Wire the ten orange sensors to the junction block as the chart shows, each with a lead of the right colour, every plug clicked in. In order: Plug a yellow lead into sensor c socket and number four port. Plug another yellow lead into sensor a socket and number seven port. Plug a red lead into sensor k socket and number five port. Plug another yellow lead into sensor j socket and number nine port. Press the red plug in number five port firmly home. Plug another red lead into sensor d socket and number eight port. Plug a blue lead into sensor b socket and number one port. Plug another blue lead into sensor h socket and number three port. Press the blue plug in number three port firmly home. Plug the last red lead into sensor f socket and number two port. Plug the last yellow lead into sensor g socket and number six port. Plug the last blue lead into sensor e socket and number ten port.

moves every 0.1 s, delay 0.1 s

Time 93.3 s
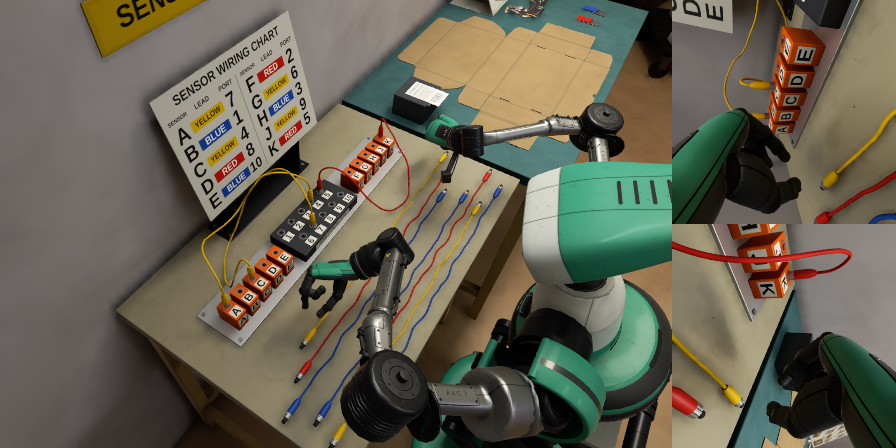C551 R574725502539571559418498557010t515529624i515565625m506543574r490540566l478539560e659690479 L488726368462571441586502448010t515471624i515436625m507456574r490460566l479461560e515665303

R504515498502498497500 L499515490496503500500
R502508498 L500508494
R501503499
hold
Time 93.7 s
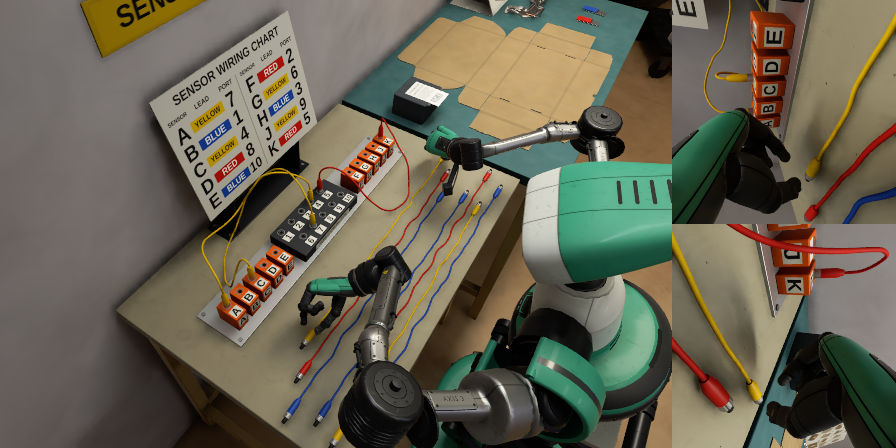C551 R576730502540568562416500555010t515529624i515565625m506543574r490540566l478539560e659691479 L487731364461568439584499446010t515471624i515436625m507456574r490460566l479461560e515666301

hold
hold
R501506500 L500507499
R501513500 L500514499
R501517500 L501517500
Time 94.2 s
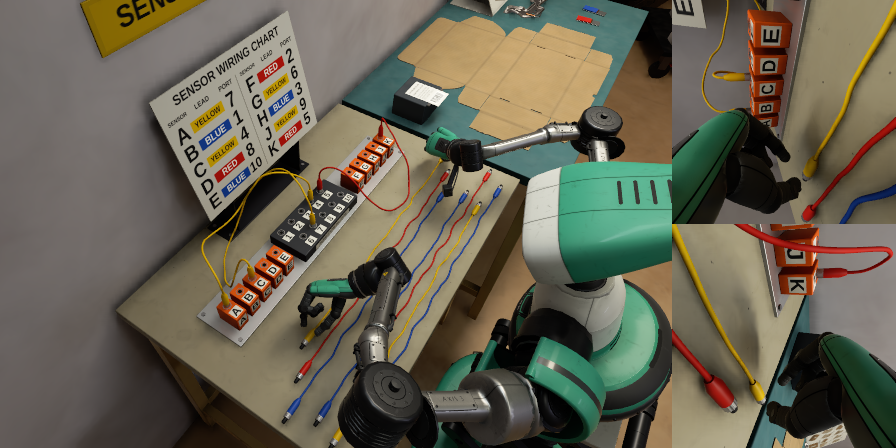C551 R576733502540568562417499555010t515529624i515565625m506543574r490540566l478539560e659692479 L487734364461568439584499446010t515471624i515436625m507456574r490460566l479461560e514668302

R500516500499500499500 L501514501
R500512500 L500512500
R500508500500500500500 L500508499
L500505499
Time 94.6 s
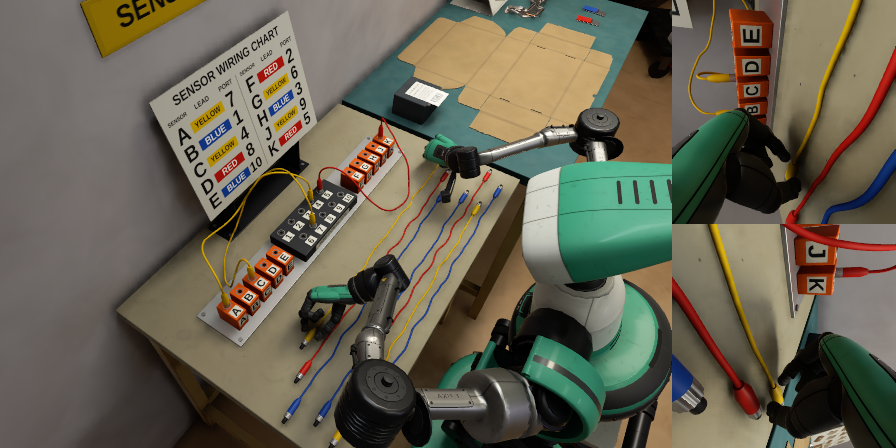C551 R576738502541568561417500555010t515529624i515565625m506543574r490540566l478539560e659693479 L488739364461568439584499446010t515471624i515436625m507456574r490460566l479461560e513670303

R501502500
hold
R500501500
Rt501502500i500497500 Lt501497500i500502500
Rt501504500i501495500 Lt501495500i500505500
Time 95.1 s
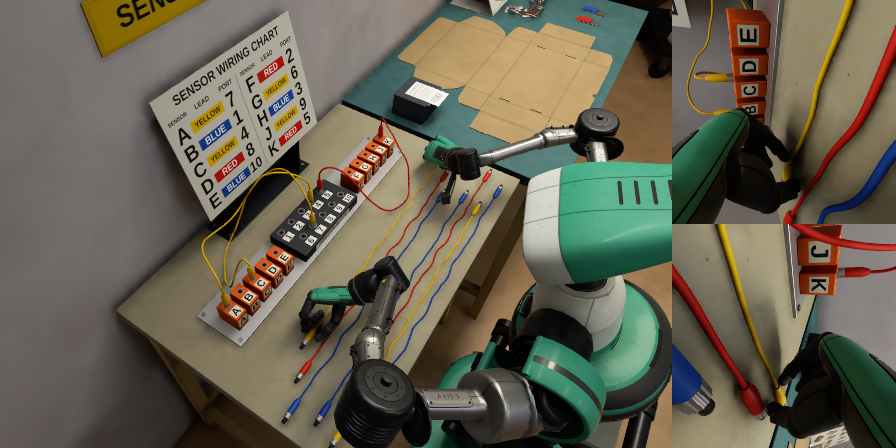C551 R576738502541568561417500555010t514529624i515565625m506543574r490540566l478539560e659693479 L488739364461568439584500446010t514471624i515435625m507456574r490460566l479461560e513670303

Ri501494500
Rt501504500i501493500 Lt501495500i501506500
Rt500504500i501493499 Lt501495500i501507500
Ri501492499 Lt501495500i501508499
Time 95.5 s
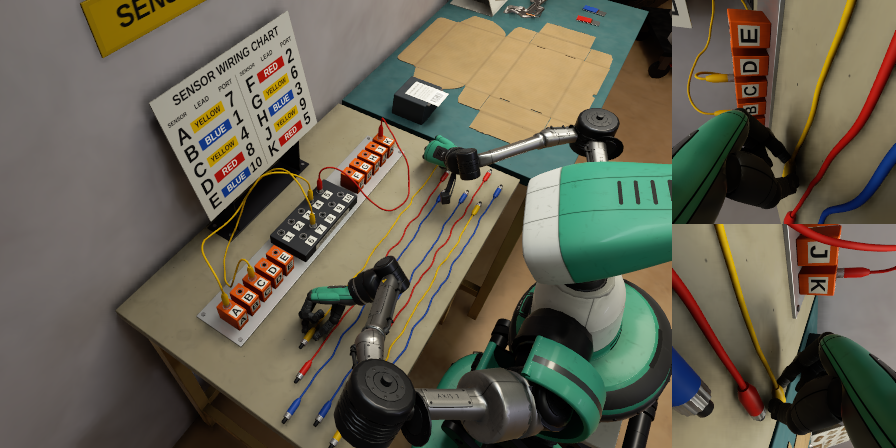C551 R576738502540568562417500555003t515534624i515561626m506543574r490540566l478539560e659693479 L488739364460568439584500446003t515465625i515438627m507456575r490460566l479461560e513670303

Rt501500500i500496499 Lt501499500i501505499
Rt501507497i502488496m500500499r500500499l501501499 Lt501492497i502512496m500500498r500500499l500500499
Rt502516495i503481493m500500497r500500497l501500497 Lt502484494i503520493m500500497r500500497l500500497
Rt502521492i504477490l501500497 Lt503478491i505524490m500500497l501500497
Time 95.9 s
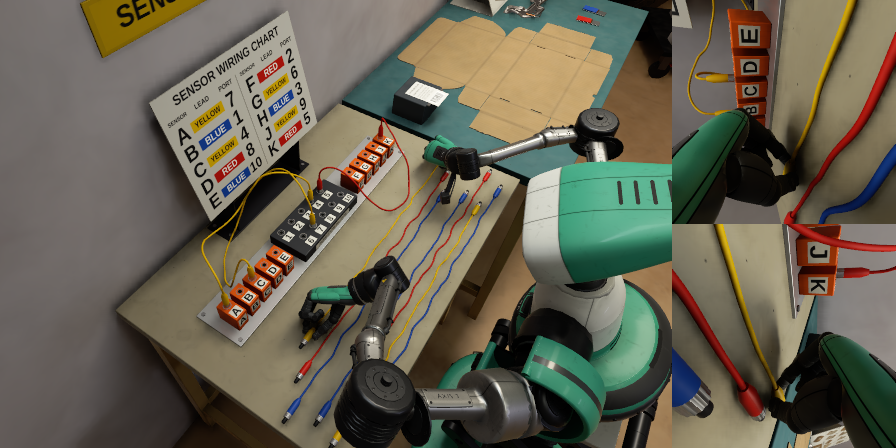C551 R576738502540568562417500555001t515534624i516558626m506544573r490541564l479539558e659693479 L488739364460568439584500446000t515463624i515440626m507456573r490460564l479461558e513670303

Ri504478491m500500497r500500497l501500497 Lm500500497r500500497
Rm500500497r500500497l501501497 Li505524490m500500497r500500497l501499497
Rt503519493i501477490m500500497 Lm500500497
Rt504519493i502477490m500500497r500500497l500500498 Lm500500497r500500497l500500498
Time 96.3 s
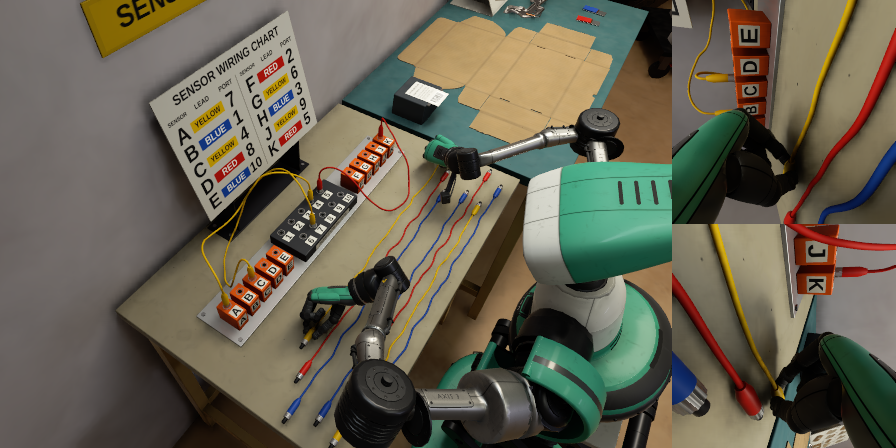C551 R576738502540567562417499555000t514536624i519558626m506544569r490540561l479540555e659693479 L488739364460568439584500446000t515463624i515440626m507456569r490460561l479460555e513670303

Rm500500497l500500498 Lm500500497r500500497l500500498
Rm500500497r500501497l500500498
Lm500500497r499499498l500499498
Rt505520492i503478491m500500497l500501499
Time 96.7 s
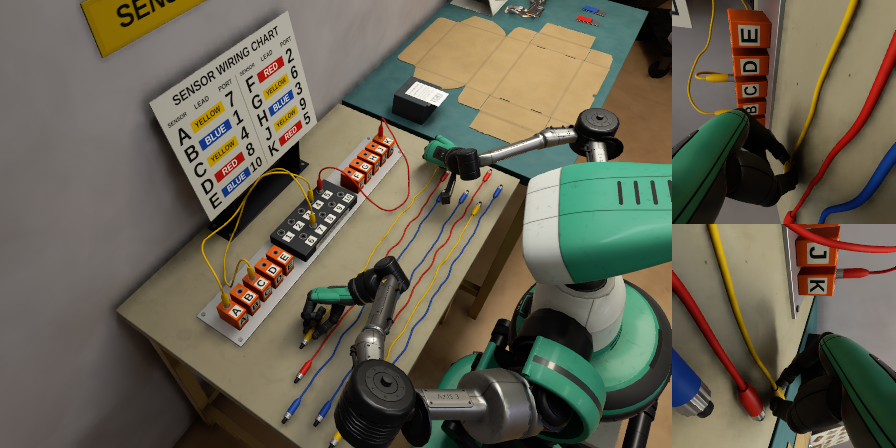C551 R576738502540568562416500555000t514535624i516558626m506544565r490541558l479540552e659693479 L488739364460568439584500446000t515463624i515440626m507456566r490460558l479460552e513670303

R501500500 L500500499m500500497l500499499
R500493499m500501498r500501499l500501499 L501492500m500499498r500499499l500499499e503493499
R499483498499500500500 L501481502
R496468498500501502500 L502467507502499500500t501486495i503518493r500499499l500499499
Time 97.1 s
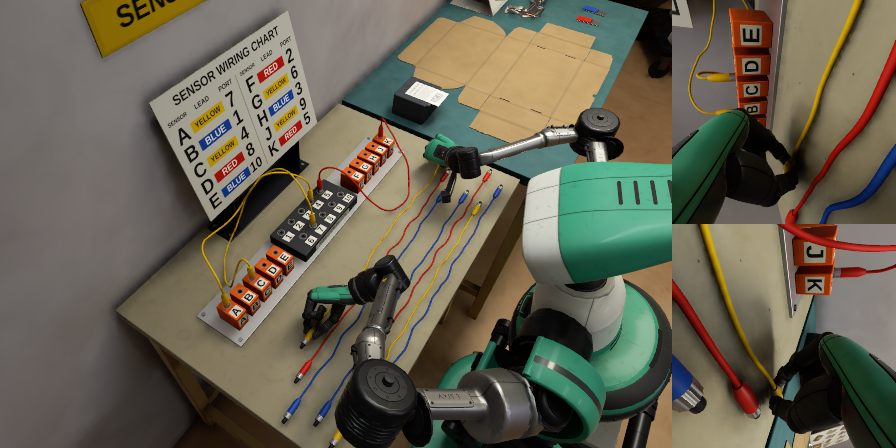C551 R576735502540568561417500555000t515536623i521558626m506544563r490542557l478541551e659693479 L488736365461568439584499446000t515463624i515441626m507455563r490459557l478459551e514668303

R494458498500503505500t505513496i498483493r499501499l500501499e496487501 L503460511505498500500t501491497i502513496r500499499
R491459498499506509500t505507498i496488495 L504459519509496500500r500498499
R488465500497510513500t506508498 L504464527514494499500i502512496e505487510
R486470501496511515500i499489496 L504467532517492498500
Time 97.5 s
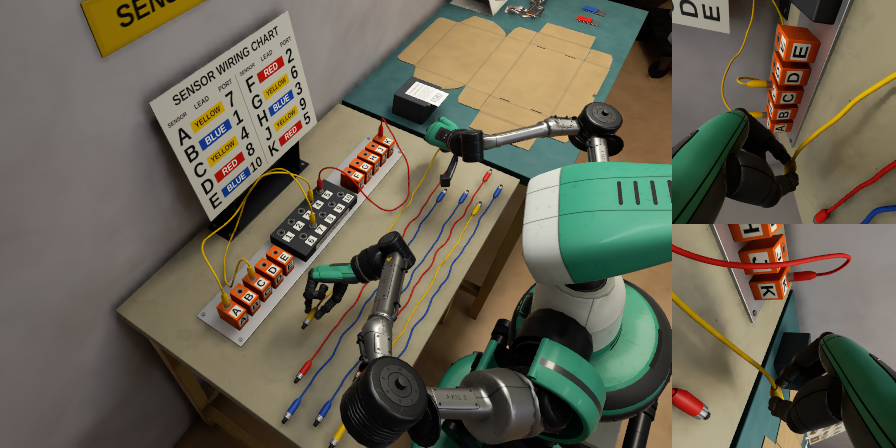C551 R572720501537574557422491562002t518534624i516557626m506545563r490543556l478542550e656688480 L489721372464576445587506450001t515464624i516441626m507455563r490457556l478458551e516663304

R486471502496511516500t501511497i501492498 L503469533518492498500
R486471501496511516500 L503470532518492498500
R486471501497511516500 L503470531518492498500
R486471500497511516500t499509497i502489496 L504471531518493498500
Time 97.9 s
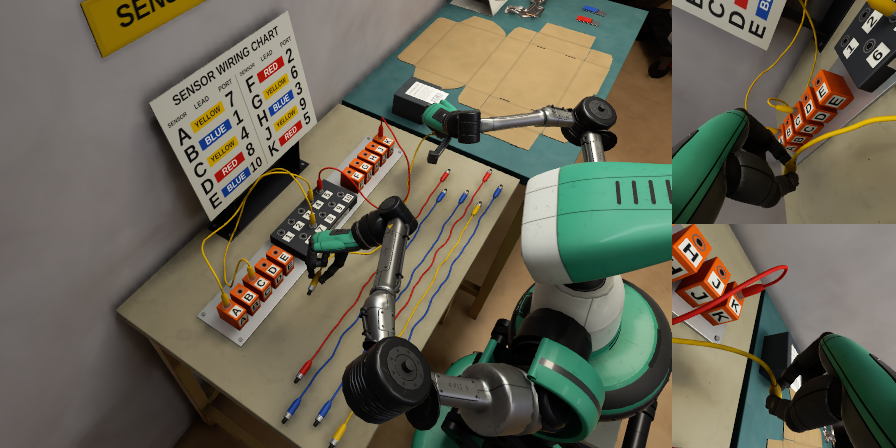C551 R566708501527584547436479574001t519535624i516558626m506545563r489543556l478542550e651684480 L491709386472588462592514464001t515464624i516441626m507455563r490457556l478458551e517660310

R487472501497511516500 L504472531518493498500e505490515
R487473501496511517500 L504475531518492498500e504492516
R487475501496510517500 L504477530518492499500e503495516
R487479500496510516500 L504482529517492499500e502498516
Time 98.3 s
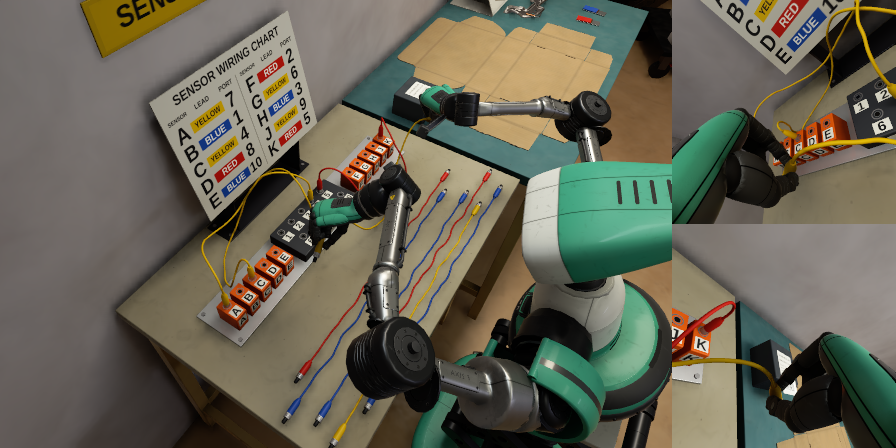C551 R560698501513591539454471584002t518534624i516557626m506545563r489543556l478542550e646681480 L492699400477596483596519478001t515464624i516441626m507455563r490457556l478458551e518657317

R488481500497511516500t498510497 L503486529518493498500t501488496i502513496e502499515
R488485500497511516500 L503491529518493498500t501489497i502511497
R488489500497511516500e492494499 L503495528518492498500t501488496i502513496
R488494501496511516500 L504497527518492499500t502489497i502512496
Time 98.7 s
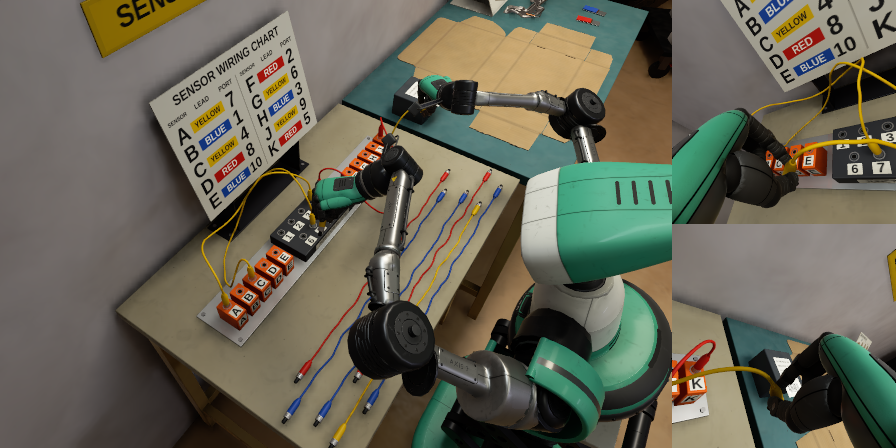C551 R554692501498594534475467591002t516534624i516558626m506545563r489543556l478542550e642679480 L493695412480598504598520494001t515464624i516441626m507455563r490457556l478458551e518657323

R489496501496511516500 L504499527518492499500t502488496i502513495
R489500500496510516500 L504501527518493498500t502489497i502512496
R489501500497511516500 L503502528518493498500
R489501500497511516500 L504501528518492498500
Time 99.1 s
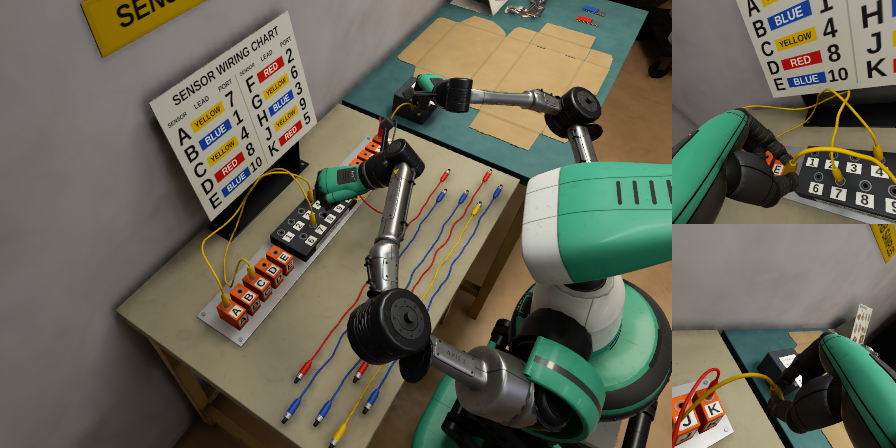C551 R549691501481593530497469595002t516534624i516558626m506545563r489543556l478542550e639679480 L495695425481595526598517509002t515465625i516441626m507455563r490457556l478458551e518659329

R489500500496511516500 L504501527518492498500e502503515
R489500500496511516500 L504501527518492498500
R489501500496511516500 L505502527518493499500
R488502500496510516500 L504502527518492499500
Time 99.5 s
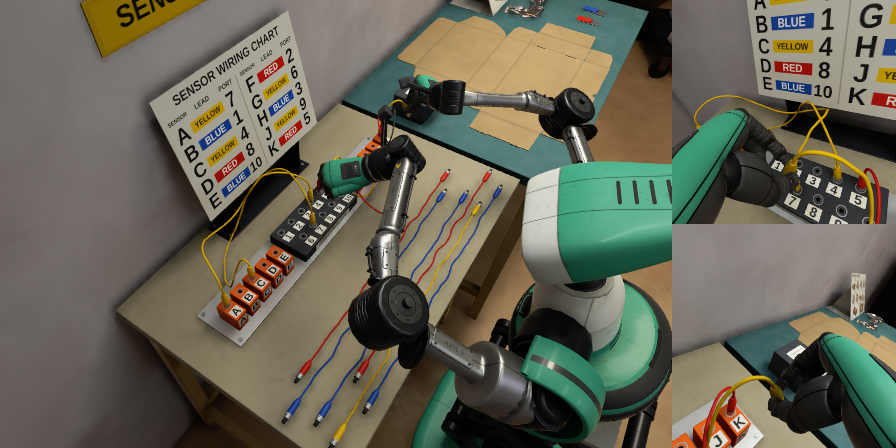C551 R544691501466589530518475595002t516534624i516558626m506545563r489543556l478542550e635680480 L496695437479586547596511524002t515465625i516441626m507455563r490457556l478458551e519661336

R488501500496510516500 L504504527518492498500
R489501499497511516500 L504513526517493498500
R489501499497511516500 L504525523515494499500
R490501499497510515500 L502535514510496499500t502487496e498515512
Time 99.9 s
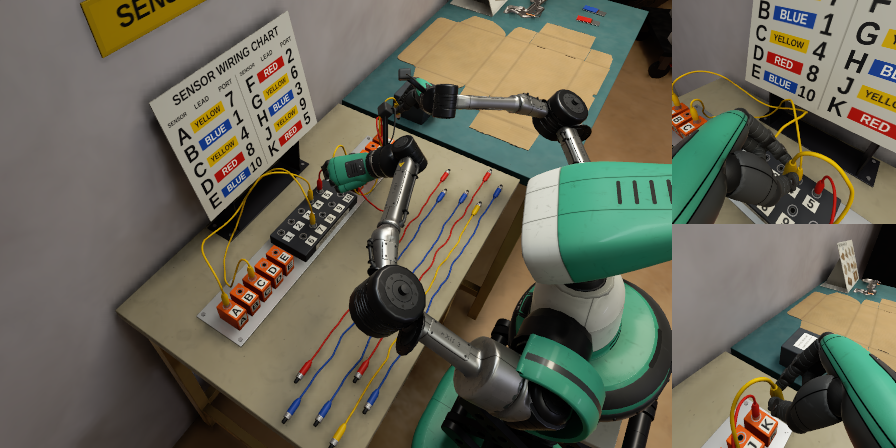C551 R539692501453582531535485593002t516534624i516558626m506545563r489543556l478542550e633681480 L498699447476575561594502535002t515465625i516441626m507455563r490457556l478458551e519665341

R491501500497508513500 L501539506t502488496i502511496e496514506
R492501499497507511500 L500535501e496513502
R493501499498506509500 L501531500e497512504
R495500499498505507500 L501524500t501489497
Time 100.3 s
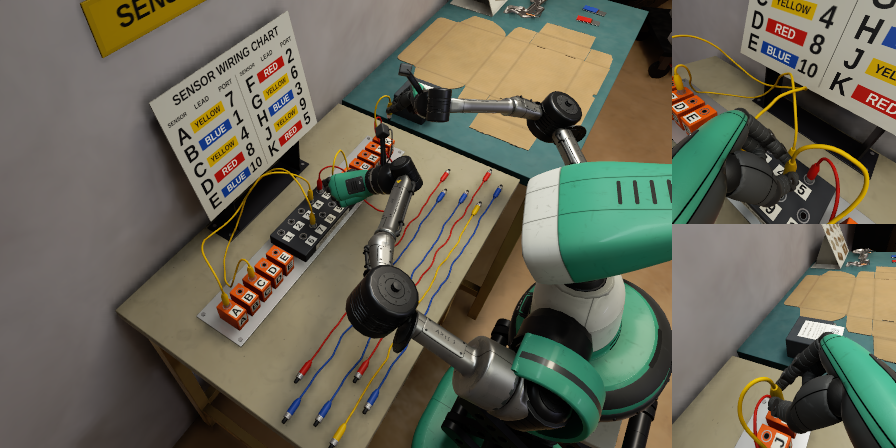C551 R534692501442574534548497588002t516534624i516558626m506545563r489543556l478542550e629682480 L498714450474571565593500537001t515464624i516440626m507455563r490457556l478458551e517672345

R497500500499503505500 L500518500
R499499500499502503500 L500508499
hold
R500499499500500500500
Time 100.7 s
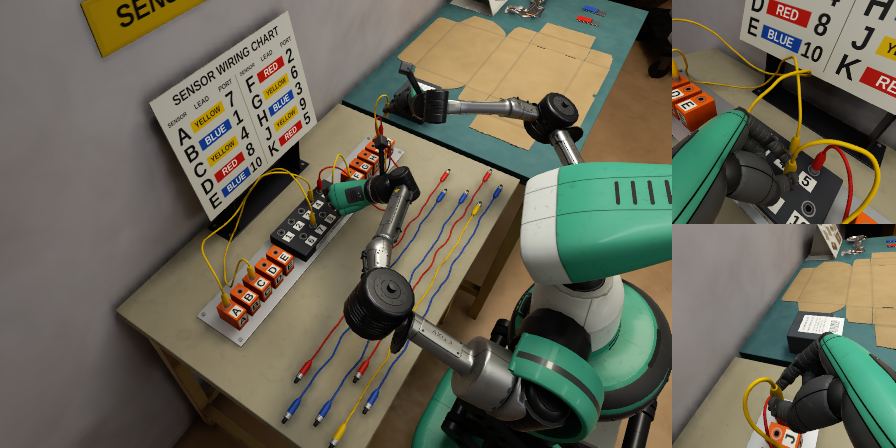C551 R533692501440571536551500586002t516534624i516558626m506545563r489543556l478542550e628683480 L498719450475571565593500537001t515464625i516441626m507455563r490457556l478458551e517674345

hold
L500500500
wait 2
L500502500499500499500
L499504500497500497500
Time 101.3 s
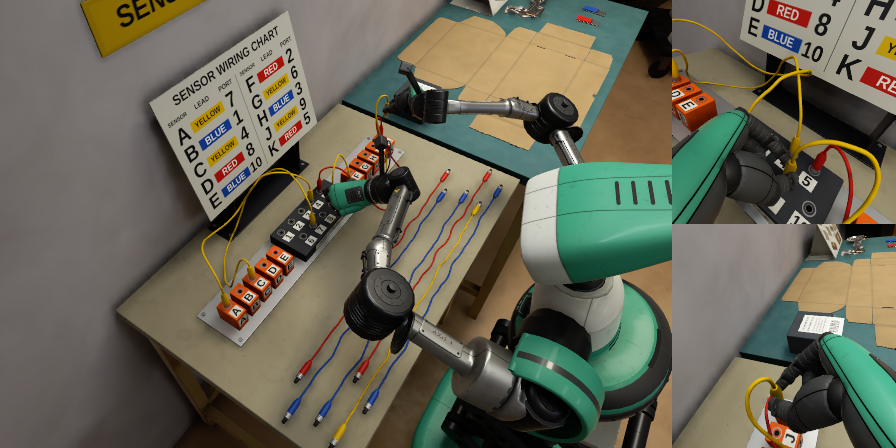C551 R533692501440571535551500586002t516534624i516558626m506545563r489543556l478542550e628683480 L498719450475572565593500537001t515464625i516441626m507455563r490457556l478458551e517674345

L499505500
L499505500
L500505500
L501504500
